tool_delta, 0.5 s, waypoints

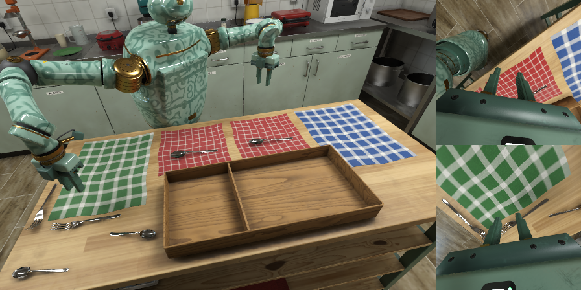R -458 504 449, 1 100 0, 97 -1 -23, 31. L 178 445 978, -1 100 0, 77 0 -64, 34. Base. Camera 606, -4 63 77, 100 6 0

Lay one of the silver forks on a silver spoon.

R498340555500499452500 L500500500500500500500 B500500500
